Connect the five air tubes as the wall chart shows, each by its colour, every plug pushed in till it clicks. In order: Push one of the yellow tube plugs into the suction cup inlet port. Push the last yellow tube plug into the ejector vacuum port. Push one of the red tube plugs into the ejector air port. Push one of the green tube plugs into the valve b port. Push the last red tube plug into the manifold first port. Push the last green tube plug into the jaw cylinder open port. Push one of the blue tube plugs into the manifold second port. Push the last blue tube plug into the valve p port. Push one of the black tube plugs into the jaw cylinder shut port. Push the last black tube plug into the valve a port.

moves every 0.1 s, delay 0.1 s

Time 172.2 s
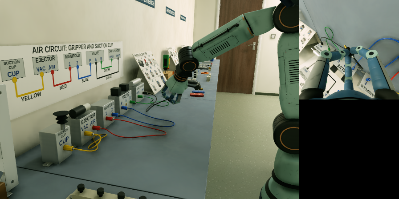C515 R521567514475574562451546426006t500493642i512504644m488504644e607483439

R480502513514467495500i468490475m532490476
R480502514515468495500t500509495
R479501514515469494500
R479501514514470493500
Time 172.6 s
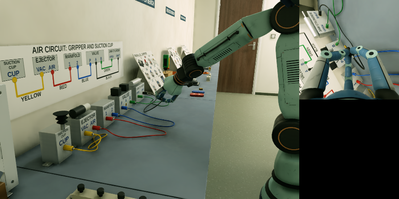C515 R513567519453565560489563423006t500492642i512504644m488504644e605483439

R480501514514470493500
R480500515514470494500
R480499515514469494500i467490474m533491475
R479499515515469494500t500508495
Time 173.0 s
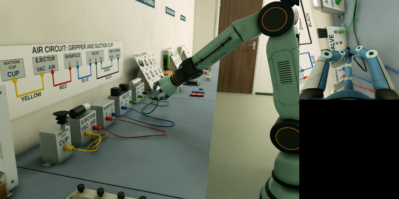C515 R502568524435560547528576442006t500492642i512504644m488504644e598484443

R479502515514471495500i468490475m532491476
R478507515512475496500t500508496
R476514513509481497500i467490475
R475520511506486498500i467490474m533491475
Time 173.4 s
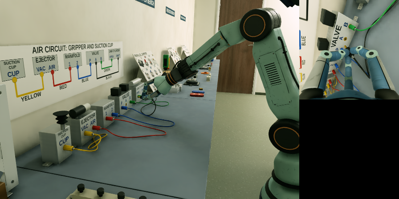C515 R492570530424558529553581474006t500492642i512504644m488504644e590488453

R478523509503493500500
R483522506501498501500t500507496i467491475
R489515503
R494507502m533492476
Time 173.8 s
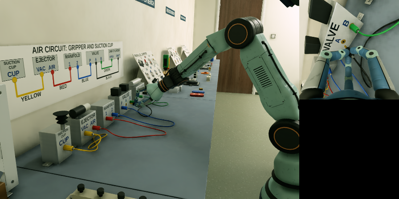C515 R484579533422558523556581483006t500492642i512504644m488504644e581494463

R498502501500500500500
hold
Rt500506497
hold
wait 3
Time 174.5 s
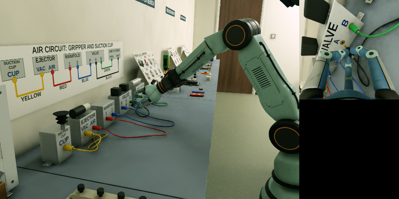C515 R483580533422558524556581483006t500492643i512504644m488504644e579496464

Rm533492475
Rt500505497i467491474
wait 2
R497500501t500505498
R495500501500501499500
R493500502i467492474
R493500502
R494501501t500504498m533493475
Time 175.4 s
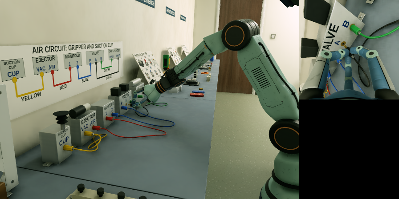C515 R480580534423559524556581483006t500492643i512504644m488504644e578497465

R495500501
R495499501
R495500502
R494500502
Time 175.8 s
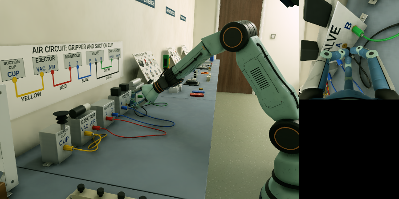C515 R478580534423559524556581483006t500492643i512504644m488504644e577497465

R493500502m533493476
R491501503t500503499
R491501503
R491501503
